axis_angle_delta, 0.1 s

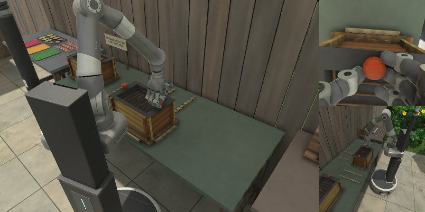R 441 -126 238, 0 0 -100, -96 29 0, 24, tips 0 -22 176, 30 22 178, 0 26 179, -30 17 176. Base. Camera -545 -602 1016, 72 35 -59, 41 -91 -4

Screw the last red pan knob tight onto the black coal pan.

position: -0.2 -0.1 -0.1; rotation: 0.00 0.00 1.00 4.0; gripper: 3.0; thumb: 0.0 -0.4 0.0; index: 0.0 0.3 0.0; middle: 0.0 0.3 0.0; ring: 0.0 0.4 0.0
base: 0.0 0.0 0.0
